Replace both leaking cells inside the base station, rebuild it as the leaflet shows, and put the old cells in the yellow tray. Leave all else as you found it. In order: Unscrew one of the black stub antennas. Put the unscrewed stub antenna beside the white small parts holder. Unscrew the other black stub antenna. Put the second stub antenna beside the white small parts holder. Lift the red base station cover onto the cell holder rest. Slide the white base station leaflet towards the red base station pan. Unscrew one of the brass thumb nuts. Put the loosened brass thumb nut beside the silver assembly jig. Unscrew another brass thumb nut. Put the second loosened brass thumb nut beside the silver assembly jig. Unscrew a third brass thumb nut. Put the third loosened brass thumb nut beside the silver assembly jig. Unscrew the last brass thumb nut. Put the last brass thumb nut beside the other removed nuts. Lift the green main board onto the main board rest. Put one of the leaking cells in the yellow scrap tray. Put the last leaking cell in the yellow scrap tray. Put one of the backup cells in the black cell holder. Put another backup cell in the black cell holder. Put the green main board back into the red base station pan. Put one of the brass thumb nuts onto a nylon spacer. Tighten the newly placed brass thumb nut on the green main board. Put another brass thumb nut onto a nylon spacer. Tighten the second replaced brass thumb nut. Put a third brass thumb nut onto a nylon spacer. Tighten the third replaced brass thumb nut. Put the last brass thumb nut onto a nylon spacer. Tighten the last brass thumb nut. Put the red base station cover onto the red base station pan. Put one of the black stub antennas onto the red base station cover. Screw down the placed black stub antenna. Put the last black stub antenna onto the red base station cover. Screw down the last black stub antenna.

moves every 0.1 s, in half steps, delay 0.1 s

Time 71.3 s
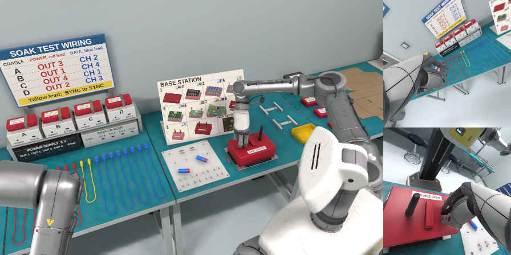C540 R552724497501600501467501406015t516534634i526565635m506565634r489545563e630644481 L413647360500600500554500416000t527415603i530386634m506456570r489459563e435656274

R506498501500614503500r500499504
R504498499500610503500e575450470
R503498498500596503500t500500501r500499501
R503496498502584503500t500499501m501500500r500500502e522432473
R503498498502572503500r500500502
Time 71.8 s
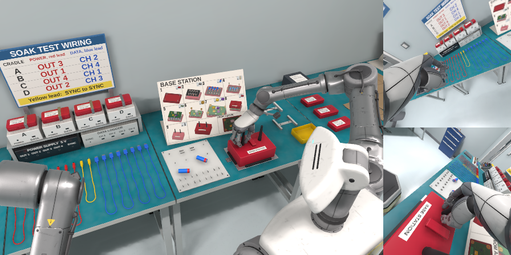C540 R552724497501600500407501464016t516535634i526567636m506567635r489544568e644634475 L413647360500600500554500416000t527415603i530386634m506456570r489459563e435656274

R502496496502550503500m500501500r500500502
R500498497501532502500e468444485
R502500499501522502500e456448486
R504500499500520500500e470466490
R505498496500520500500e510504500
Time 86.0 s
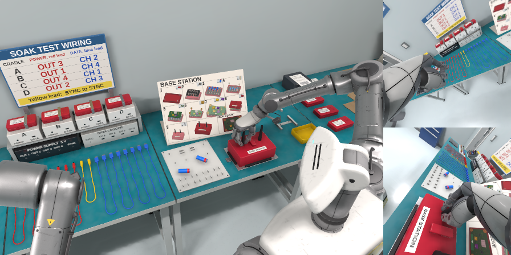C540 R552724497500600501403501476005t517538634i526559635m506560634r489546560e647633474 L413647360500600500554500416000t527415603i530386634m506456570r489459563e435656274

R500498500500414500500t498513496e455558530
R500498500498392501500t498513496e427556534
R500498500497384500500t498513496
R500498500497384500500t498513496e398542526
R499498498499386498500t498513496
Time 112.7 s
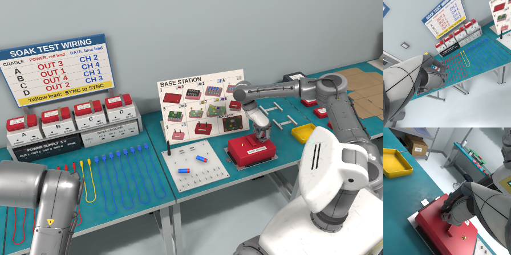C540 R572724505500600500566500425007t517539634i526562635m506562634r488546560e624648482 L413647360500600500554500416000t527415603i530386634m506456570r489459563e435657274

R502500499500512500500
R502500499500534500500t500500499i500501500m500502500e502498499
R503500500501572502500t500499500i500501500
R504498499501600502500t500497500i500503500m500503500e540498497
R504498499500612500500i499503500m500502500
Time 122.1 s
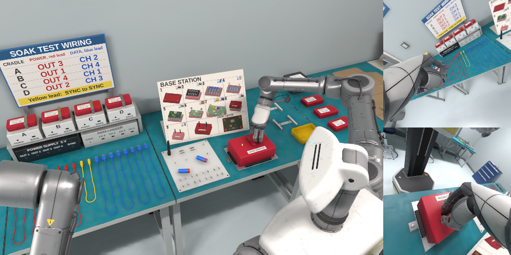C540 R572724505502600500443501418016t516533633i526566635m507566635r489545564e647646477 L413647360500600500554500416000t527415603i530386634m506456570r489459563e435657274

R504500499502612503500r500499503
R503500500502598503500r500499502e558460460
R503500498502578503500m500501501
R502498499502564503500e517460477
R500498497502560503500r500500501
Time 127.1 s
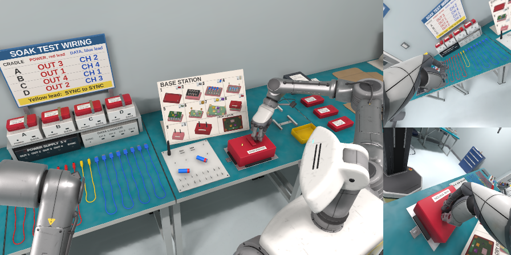C540 R573724505500600500446500416005t517539634i526560635m506561635r489546560e649652477 L413647360500600500554500416000t527415603i530386634m506456570r489459563e435656274

R498500497499386498500t500515495e396514530
R499498496500386497500t500515495e403502522
R499498496500384497500t500516495m500494497
R500498497500390497500t500516494e429494510
R500498497500412497500t500516494e445480504
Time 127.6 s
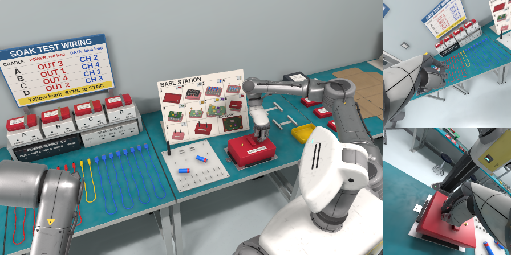C540 R573724505499600500543500410005t517539634i526560635m506560635r489546560e629653482 L413647360500600500554500416000t527415603i530386634m506456570r489459563e435657274

R500498497500438497500t500516494e463480501
R500498497500468497500t500516495
Rt499516495
Rt499515495
Rt499515495
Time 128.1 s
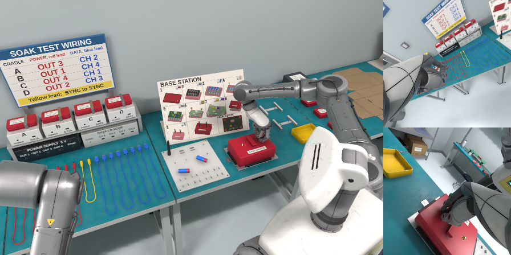C540 R573724505501600500566499425006t517539634i526560635m506561635r489546560e625650482 L413647360500600500554500416000t527415603i530386634m506456570r489459563e435657274

Rt499510497i499495498m500496498
Rt500502500i500499500m500499500
R502500496500502500500t500499500i500501500m500501500
R502500496500510500500
R502500499500528500500i500501500m500501500
R502498499501564502500t500500499m500502500e514496499
R502498499501594502500t500497500i499504500m500504500
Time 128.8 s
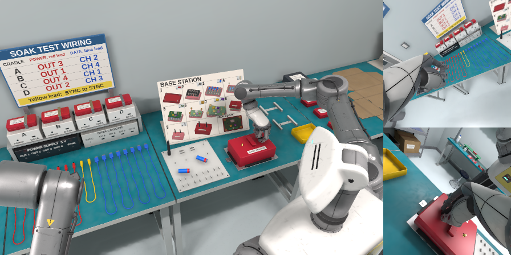C540 R572724505501600500547500412010t516536634i526563636m506562635r489546560e626650482 L412647360500600500554500416000t527415603i530386634m506456570r489459563e435657274

R504498499501610502500t499496500i499504499m500504500
R506500501498614501500e569494487
R504498499500614503500t500499500i500502500r500499502
R503498500500612503500t500501500m500501500r500499506e586480474
R504496499500614503500r500497507
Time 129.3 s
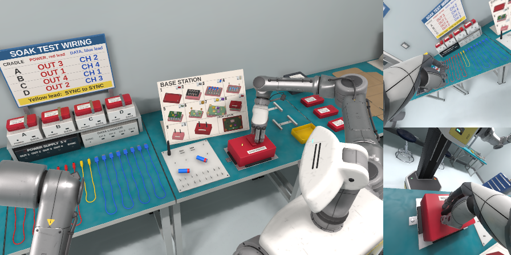C540 R573724505501600500452501412017t516533634i525567635m507566635r489545563e645646478 L413647360500600500554500416000t527415603i530386634m506456570r489459563e435657274

R503498500500614503500r500499506e588466460
R503500500501614502500r500499503
R503500500501608502500
R503500498502588503500m500501501e549464465
R502500499502568503500e523458474
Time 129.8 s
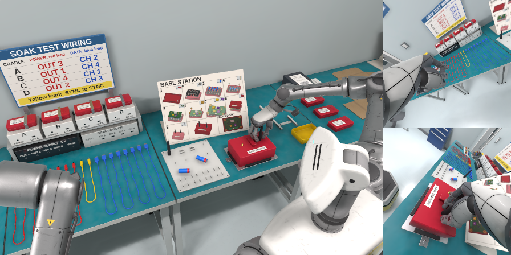C540 R573724505502600499401501488017t516534634i525567635m506567635r489544569e663637468 L413647360500600500554500416000t527415603i530386634m506456570r489459563e435656274

R502498499502560503500r500500501
R500498497502558503500r500500502
R501496494501556502500e523506487
R499498493501554502500e534538491
R502500496503554500500r500500501
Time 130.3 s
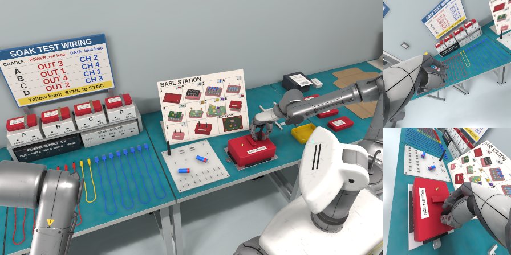C540 R573724505501600498408501539017t516534634i525567635m506568636r489543570e668635463 L413647360500600500554500416000t527415603i530386634m506456570r489459563e435656274

R502500499503564500500e521550501
R500498500503584500500
R502498499503604500500
R499496498504612502500
R499498498503612500500
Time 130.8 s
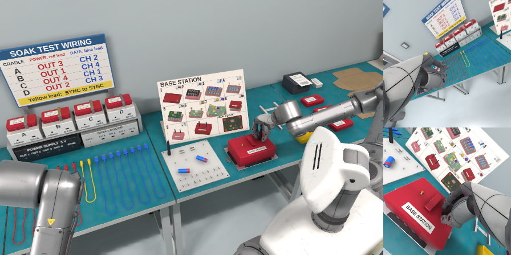C540 R573724505500600499463501593017t516534634i525567635m506568636r489543571e667645467 L413647360500600500554500416000t527415603i530386634m506456570r489459563e435656274

R500500500502612499500
R500498500500602497500e404510546
R500496497502574496500
R502496496502544496500
R503498498500520497500
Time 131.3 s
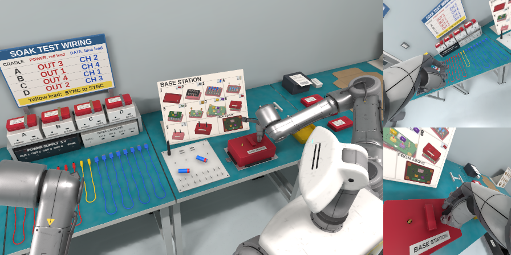C540 R572724505499600500537500593017t516534634i525567635m506568636r489543571e650648476 L412647360500600500554500416000t527415603i530386634m506456570r489459563e435656275

hold
hold
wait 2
R502498499t500502500i500499500m500498500
Rt501505500i500496500m500495500
Rt501505500i500495500m500494499
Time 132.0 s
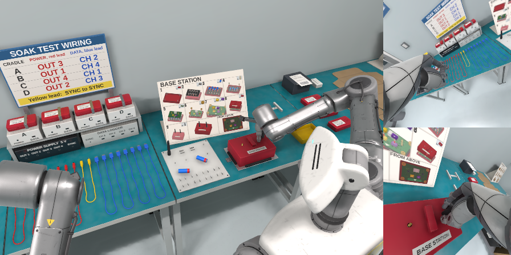C540 R572724505500600500540500592016t516535634i525566635m506567636r489543571e648648477 L413647360500600500554500416000t527415603i530386634m506456570r489459563e435656274

Rt501505500i500495500m500494499
R503498500500498500500t500500499i500495500m500499500
Ri500494500
Rt501508498i499498499m500497498
R502498499500498500500t502515496i499497498m500494497r500500497
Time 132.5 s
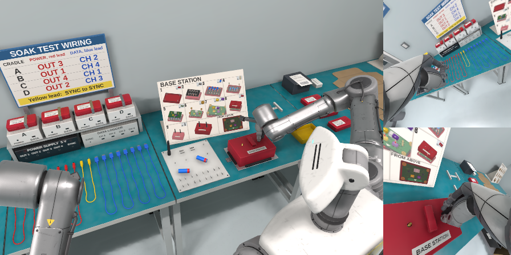C540 R572723505500600500539500592010t516535634i526560636m507563636r489543571e649648477 L413647360500600500554500416000t527415603i530386634m506456570r489459563e435656274

R503498498500488500500t501513497i499499498m500495498
R503498498500474500500t501512497i499496499m500495498r500500497
R503498500500454500500t501513496i499495498m500493497r500500497
R503498500501436502500t501514496i499494498r500500497
R503498500501412502500t501516495i499494498m499492497r500500497e575486462
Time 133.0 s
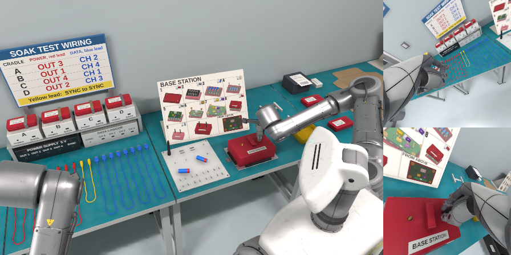C540 R572724505501600500515500599007t517538634i525560635m507562635r489544567e656648473 L413647360500600500554500416000t527415603i530386634m506456570r489459563e435656274

R503498500500396503500t501516495m499491496r500501497
R503498500498386501500t501516494r500501497
R504500502500388503500t501516494r500501497
R503498500500402503500t501516495e530472474
R503498500500416503500t501516495r500501498
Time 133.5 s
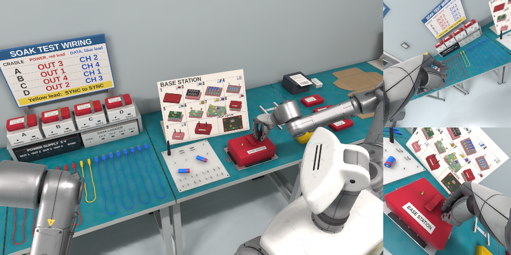C540 R573724504501600499430501572005t517539634i526560635m506562635r489545562e671642464 L413647360500600500554500416000t527415603i530386634m506456570r489459563e435656274

R501498502500424503500t501516495e484462499
R501498502500430503500t501516495r500502499
R501498504501436502500t501516495m500493497
R500500503500438500500t501516495e476508518
R500500503500430500500t501516495e480544526
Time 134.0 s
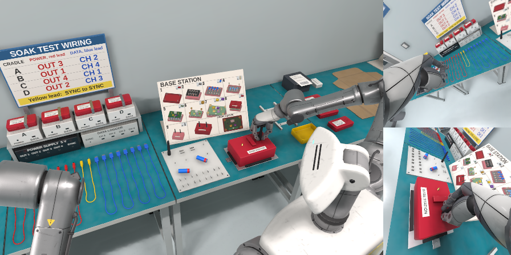C540 R573724505500600500402500521005t517539634i526560635m506561635r489547560e668636464 L413647360500600500554500416000t527415603i530386634m506456570r489459563e435656274

R498500501497412500500t501516495
R498498501498396501500t501516494i498494497
R497498500498388501500t501515495i498493497
R496498498497386500500t501515495
R496498498499384498500t500515495e399538546
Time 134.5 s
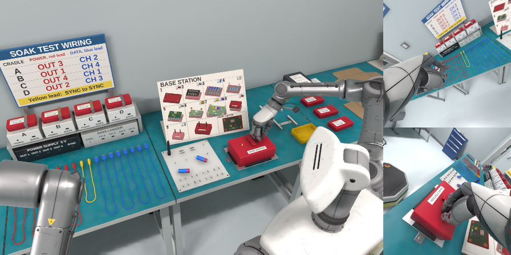C540 R573724505500600501423500436005t517540634i526561635m506562635r489547560e654649475 L413647360500600500554500416000t527415603i530386634m506456570r489459563e435656274

R498498497499384498500t500515495
R498498497499386498500t500515495e395514531
R498500497499386498500t500515495
R499498496500384497500t500515495e414504516
R499498496500392497500t500515495e433498509
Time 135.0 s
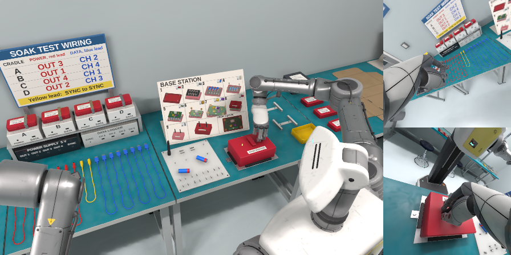C540 R573724505499600500514500401005t517539634i525560635m506561635r489547560e632653482 L413647360500600500554500416000t527415603i530386634m506456570r489459563e435657274

R499498496500412497500t500516495i499494498e444482506
R499498496500438497500t500516495
R499498496500466497500t500515495
Rt500515495
R500498497500498500500t500515495
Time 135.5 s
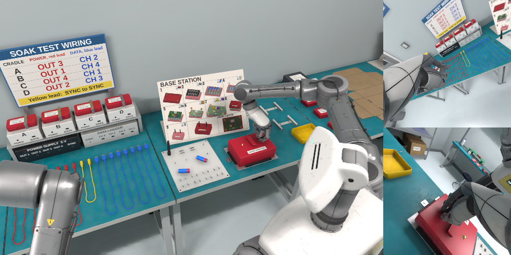C540 R573723505500600500566500425005t517540634i526561635m506562635r489547560e625650482 L413647360500600500554500416000t527415603i530386634m506456570r489459563e435657274

Rt500515495
Rt500510497i499495499m500495498
Rt500502500i500499500m500499500
R500500497500504500500t500499500i500501500m500501500
R500500497500510500500
R502500499500528500500t500500499i500501499m500501499
R502500499501564502500t500499500i500501500m500501500e516496498
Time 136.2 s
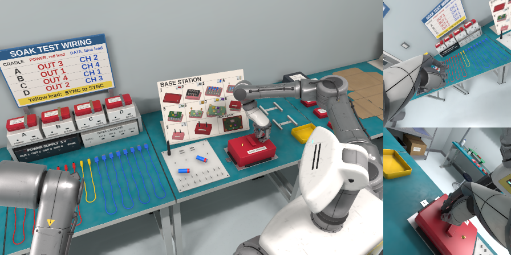C540 R572723505501600500564500423009t516538635i526562636m506563635r489547560e625651482 L413647360500600500554500416000t527415603i530386634m506456570r489459563e435657274

R503498498501596502500t499497500i499504500m500504500
R503496498498610501500t499495500i499505500m500504500r500498504
R504498499498612501500r500497507e566490487
R504498502500612503500t500499500i500501500r500497507
R503498500500612503500r500499506
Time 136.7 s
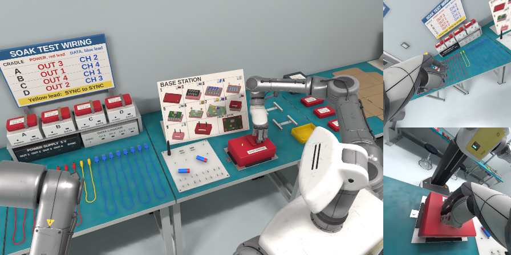C540 R572724505501600500490500401018t516533635i526568635m506567635r489545564e636649480 L413647360500600500554500416000t527415603i530386634m506456570r489459563e435657274

R504498499500614503500r500500504e593476466
R504498499500614503500r500500503
R504498499502614503500
R503498498502606503500e570460456
R503498498502588503500m501501501
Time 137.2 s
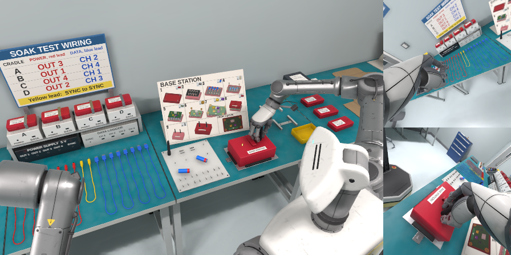C540 R573724505502600500406501465017t516534635i526567635m506567635r489544571e662640469 L413647360500600500554500416000t527415603i530386634m506456570r489459563e435656274

R502498499502572503500e525458473
R502498499501564502500
R500498497501560502500m500499500
R501498494501558502500e526510488
R499498493502558503500
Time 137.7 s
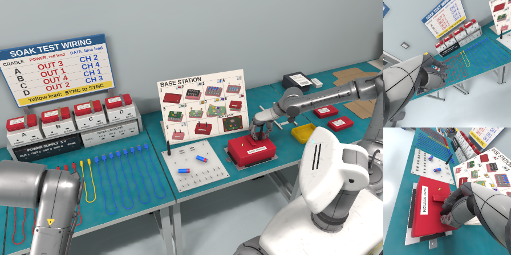C540 R573724505502600499403502522018t516534635i526567635m507568636r489544571e666633464 L413647360500600500554500416000t527415603i530386634m506456570r489459563e435656274

R502500496502558503500e528550496
R502500496503572500500e522562503
R502500499503594500500
R500498500503610500500
R497496500503614500500
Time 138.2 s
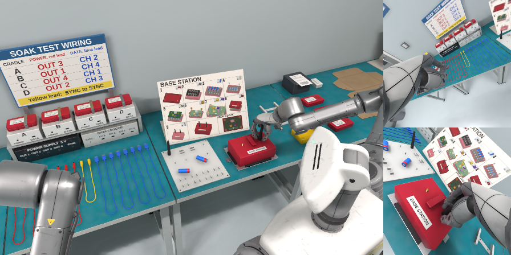C540 R573724505500600499443501582017t516533635i526567635m507567636r489544571e669646466 L413647360500600500554500416000t527415603i530386634m506456570r489459563e435656274

R499498498503612500500e420522550
R500498497503612498500
R502496499502592496500
R500496497502562496500e432494527
R502498499500532497500
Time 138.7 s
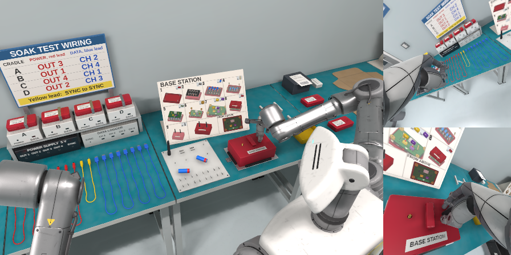C540 R573724505498600500531501595017t516533635i526567635m507567636r489544571e651649476 L412647360500600500554500416000t527415603i530386634m506456570r489459563e435656275

R502496499500512497500
hold
hold
R503502500t500502500i500499500m500498500
Rt501506500i500496500m500495500
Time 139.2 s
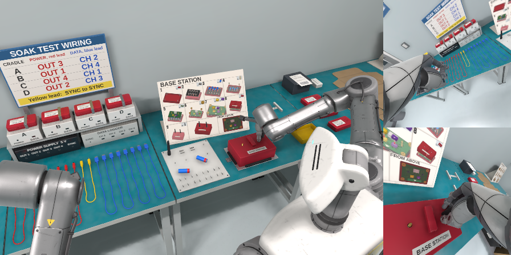C540 R572723505500600500539500592017t516534635i526567635m507567636r489544571e649648477 L413647360500600500554500416000t527415603i530386634m506456570r489459563e435656274

Rt501506500i500495500m500494500
Rt500501500i500495500m500494500
Rt500500499i500495500m500499499
R502500499500498500500i500495500
R502500499i500494500
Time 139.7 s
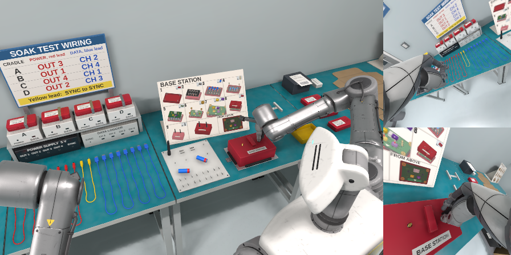C540 R572723505500600500539500592010t516535635i526560636m507563636r489544571e649648477 L413647360500600500554500416000t527415603i530386634m506456570r489459563e435656274

R503500498500496500500t501505499i499499499m499497499
R503498498500488500500t501511497i499498498m499494498r500500498
R502498499500476500500t502516495i498495497m499491497r500500497
R503498500500456500500t501516495i498493497m500491496r500500497
R503498500500434500500t501515495r500500497
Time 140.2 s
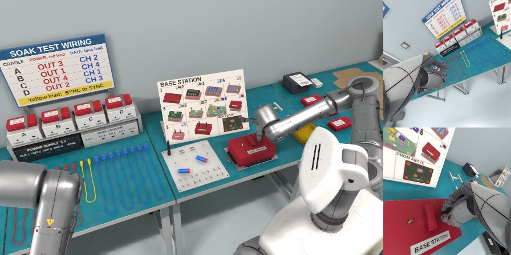C540 R572724505500600500530500595006t516538634i526558635m506562636r489544569e651648476 L413647360500600500554500416000t527415603i530386634m506456570r489459563e435656274

R504498499500412503500t501515495r500500497e572486462
R506498501500396503500t501516495i499495498r500500497
R506498501500388503500t501516495r500501497
R506498501500388503500t501516495r500501497
R504498502500402503500t501516495r500501497e530472474
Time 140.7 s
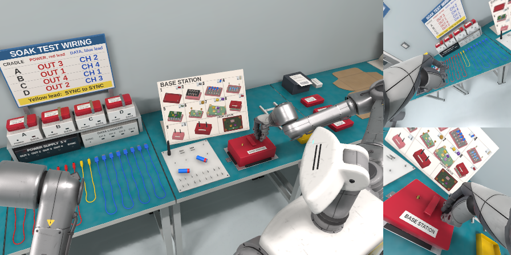C540 R572724504501600499445501583006t516538634i525557634m507562635r489544564e670644465 L413647360500600500554500416000t527415603i530386634m506456570r489459563e435656274

R502498503500416503500t500515495m499491496
R502498503500424503500t500515495r500501498e484462499
R502498503500430503500t500515495
R504498505501436502500t500515495r500501499
R501498504500438500500t500515495e476508518
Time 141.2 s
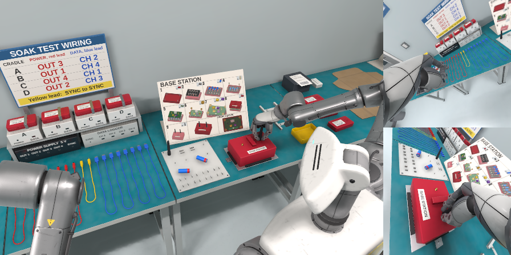C540 R573724504500600500404500526006t516538634i525557635m507562635r489546561e668636464 L413647360500600500554500416000t527415603i530386634m506456570r489459563e435656275

R500498503500430500500t500515495e481542525
R500500503497412500500t500515495r500501500
R500498503498398501500t500515495
R498498501498388501500t499514495
R497498500498386501500t499515495
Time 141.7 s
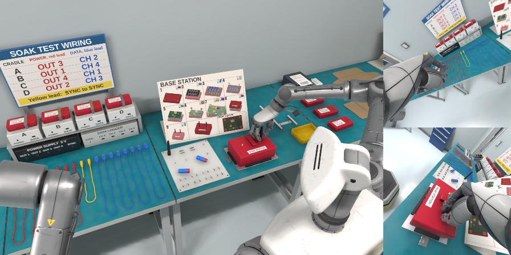C540 R573724505500600501412500453006t517538634i526558635m507561635r489547560e659647472 L413647360500600500554500416000t527415603i530386634m506456570r489459563e435656275

R497498500499384498500t499515495e400538544
R497498500499384498500t499515495
R496498498499386498500t499515495e393516532
R496498498499386498500t499515495e397502524
R496498498500384497500t499515495
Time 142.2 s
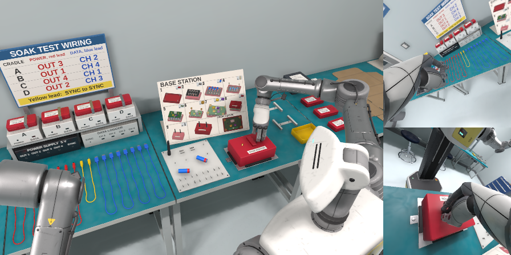C540 R573724505499600500494500400006t516538634i526558635m507561635r489547560e635652481 L413647360500600500554500416000t527415603i530386634m506456570r489459563e435657275

R498498497500390497500t499515495e429496510
R498498497500412497500t498515495e445484504
R499498496500438497500t498515495
R499498496502468499500t498515495
Rt498515495
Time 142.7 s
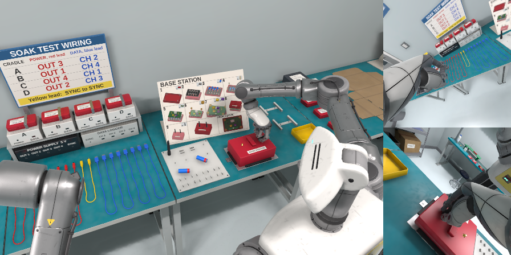C540 R573724505500600500565500424006t516538634i526558635m507561635r489547560e625651482 L413647360500600500554500416000t527415603i530386634m506456570r489459563e435657275

R500498497500498500500t498515495
Rt498515495
Rt498515495
R500496497t498515495
R500488497t497515495e490488500
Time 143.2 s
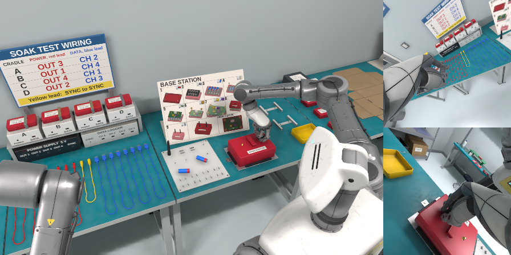C540 R573724505500600500567500425006t516538634i526558635m507561635r489547560e625651482 L413647360500600500554500416000t527415603i530386634m506456570r489459563e435657274

R500482497t497515495e489478499
Rt497514495i499495498m500492496e489480499
R500494497t496510497i499497499m500494497
Rt496510497
Rt496510497
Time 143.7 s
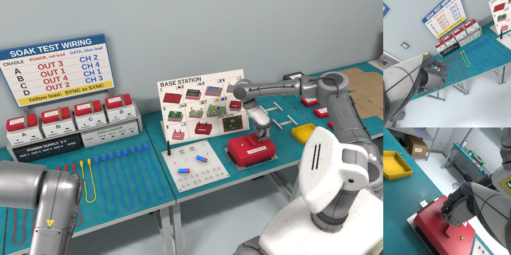C540 R572721505500600500567500425006t516538634i526558635m507562636r489547560e624647482 L413647360500600500554500416000t527415603i530386634m506456570r489459563e435657274

R503498500t496510497
Rt496510497
R500492500500508500500t496510497
R491478502500530500500t496510497
R474468502500556503500t496510497e487488500
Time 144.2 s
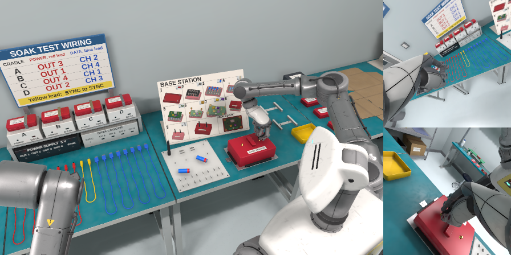C540 R572720505500600500560500420006t516537634i525558635m507562635r489547560e624646482 L413647360500600500554500416000t527415603i530386634m506456570r489459563e435657274

R445478507500578503500t496511497m499493497e474496500
R421494508500592500500t496512496m499492497e461508502
R406504509500596500500t496514495i499495498m500491496e461512502
R405504511500598503500t496515495e473504501
R407502511500598503500t496514495e484500499
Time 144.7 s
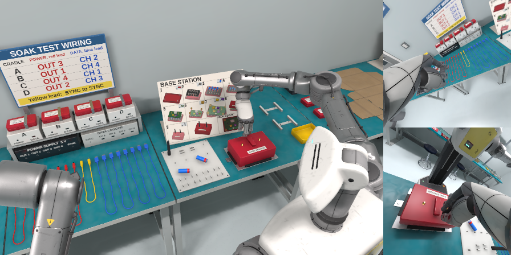C540 R551718508501600500485500401006t516538634i526558635m507562636r489547560e617646482 L412647360500600500554500416000t527415603i530386634m506456570r489459563e435657274

R407500511501600502500t496514495e494496499
R406500509502598503500t496514495e503490498
R405502511504598505500t496514495i499496499e499476496
R406502509502598503500t495514495e489466493
R407502511501598504500t495514495e474454490
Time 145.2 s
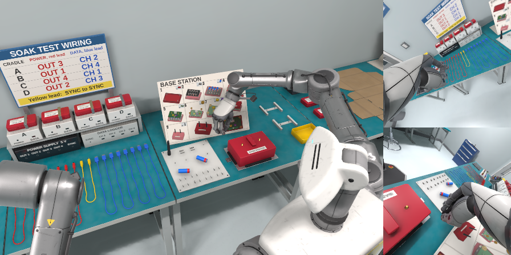C540 R527718511502600500414502449006t516538634i526558635m508562636r489547560e614641481 L413647360500600500554500416000t527415603i530386634m506456570r489459563e435657274

R411510509504594505500t495514495e451440482
R424524506504580505500t495514495e426438476
R450542504504552505500t495514495
R477554503502528503500t495514495
R496554501t495514495m499490495
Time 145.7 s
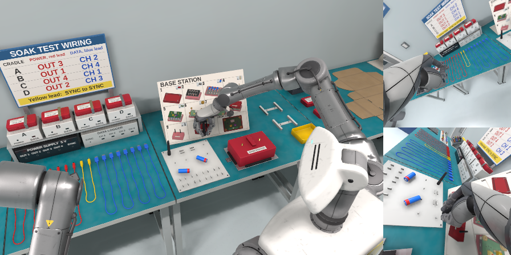C540 R510726513501600499400501505006t516538634i526558635m508562636r489547560e600631477 L412647359500600500554500416000t527415603i530386634m506456570r489459563e435656274

R503540500t495514495
R503520498t495511497i499497499m499492496
Rt496510497i499498499m499493497
Rt496510497
R503498500t496510497
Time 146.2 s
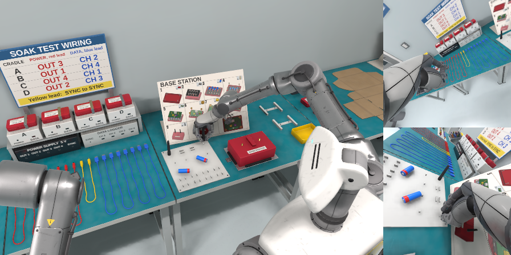C540 R510732513500600500400500506006t516537634i525558635m507562636r489547560e599633477 L413647360500600500554500416000t527415603i530386634m506456570r489459563e435657274

Rt496510497
Rt496510497
Rt496510497
Rt496510497
Rt496510497
Rt496510497e509516505
Rt496510497e521528511
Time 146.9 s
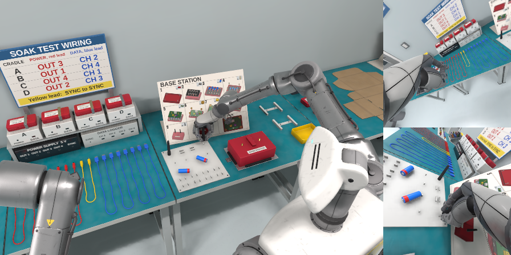C540 R510732513500600500400500506006t516537634i525558635m507562636r489547560e599634478 L413647360500600500554500416000t527415603i530386634m506456570r489459563e435657274

Rt496510497e528536514
Rt496510497e532544515
Rt496510497e528544514
Rt496510497
R502498499501500502500t496510497
